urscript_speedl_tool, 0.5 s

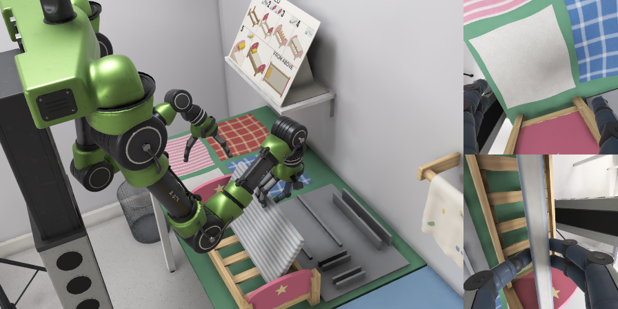R 19 1053 1135, -54 82 -19, -75 -57 -34, 15, tips 0 -16 144, 12 15 146, -12 16 145. L -171 1105 1440, 0 100 0, 100 0 -1, 126, tips 0 75 145, 12 -74 147, -12 -74 147. Base. Camera 1292, -5 61 79, 100 8 0

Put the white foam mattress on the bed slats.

speedl(in_tool([0.000, -0.011, 0.023, -0.13, 0.00, 0.01]), a=5) # right
rq_move(255) # right
set_thumb([0.000, 0.000, 0.000]) # right
set_index([0.000, 0.000, 0.000]) # right
set_middle([0.000, 0.000, 0.000]) # right
speedl(in_tool([0.000, 0.000, 0.000, 0.00, 0.00, 0.00]), a=5) # left
rq_move(0) # left
set_thumb([0.000, 0.000, 0.000]) # left
set_index([0.000, 0.000, 0.000]) # left
set_middle([0.000, 0.000, 0.000]) # left
set_base([0.000, 0.000, 0.000])
